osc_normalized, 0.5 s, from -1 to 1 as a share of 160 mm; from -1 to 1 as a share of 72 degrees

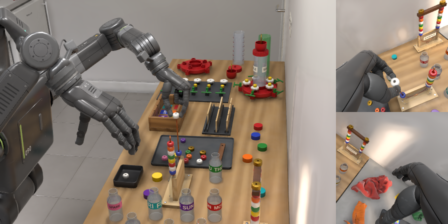R 437 -303 432, 0 0 -100, 100 0 0, 96, tips 15 -12 123, 21 106 124, 4 106 125, -13 107 122, -28 104 102. L 486 164 258, -1 -34 -94, -100 0 1, 8, tips 15 -30 124, 16 -62 126, 7 -44 66, -10 -42 59, -21 -40 53. Base. Camera 745 -1081 914, -20 87 -46, 98 20 -5

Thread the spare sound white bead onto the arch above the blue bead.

[-0.001, 0.000, 0.000, 0.000, 0.000, 0.000, -1.00, 0.000, 0.000, 0.000, 0.000, 0.000, 0.000, 0.000, 0.000, 0.000, 0.000, 0.000, 0.000, 0.000, 0.000, 0.000, 0.002, 0.020, -0.193, 0.000, 0.000, 0.000, 1.00, 0.000, 0.000, 0.000, 0.000, 0.000, 0.000, 0.000, 0.000, 0.000, 0.000, 0.000, 0.000, 0.000, 0.000, 0.000, 0.000, 0.000, 0.000]
